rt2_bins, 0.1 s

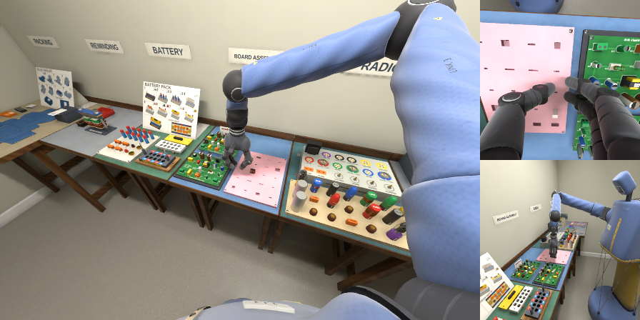R 662 -67 898, 1 1 -100, 47 88 1, 15, tips 0 -20 177, 15 18 178, -15 18 178. Base. Head -7 43. Camera 139 -14 1424, 72 -9 -69, -12 -99 0

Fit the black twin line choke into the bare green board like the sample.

0 128 112 126 127 128 129 229 128 128 128 128 128 128 128 128 128 128 128 128 128 128
